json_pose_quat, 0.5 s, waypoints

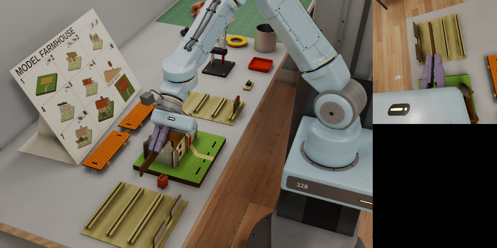R 434 -378 140, 79 -1 -62, -1 -100 0, 3. Base. Camera 1222 25 838, -75 -31 -58, -38 93 0
{"arm": {"position": [0.434, -0.378, 0.140], "rotation": [0.003, 0.899, -0.002, 0.437], "gripper": 0.003}, "base": [0.000, 0.000, 0.000]}

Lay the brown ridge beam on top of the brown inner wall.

{"arm": {"position": [0.323, -0.398, 0.149], "rotation": [0.002, 0.899, -0.002, 0.437], "gripper": 0.000}}
